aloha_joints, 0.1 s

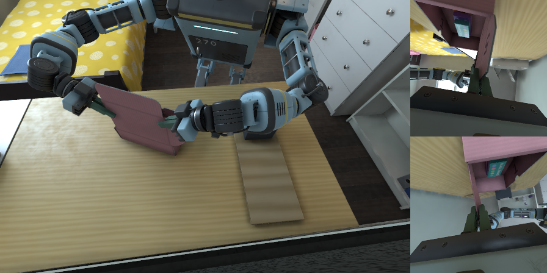R joints 113 55 -72 80 137 -72 -75, 595 -234 166, 4 86 -50, -100 0 -7, 6. L joints 113 21 -66 76 115 -60 -50, 606 -50 197, -2 -87 -50, 100 -6 7, 3. Torso joints 295. Base. Camera 886 143 653, -50 -12 -86, -26 96 2
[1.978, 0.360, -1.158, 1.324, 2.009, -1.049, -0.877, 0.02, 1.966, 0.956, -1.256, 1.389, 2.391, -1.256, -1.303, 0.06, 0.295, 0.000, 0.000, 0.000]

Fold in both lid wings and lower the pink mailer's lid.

[1.979, 0.355, -1.160, 1.322, 2.007, -1.047, -0.875, 0.17, 1.967, 0.953, -1.256, 1.390, 2.393, -1.256, -1.303, 0.00, 0.295, 0.000, 0.000, 0.000]
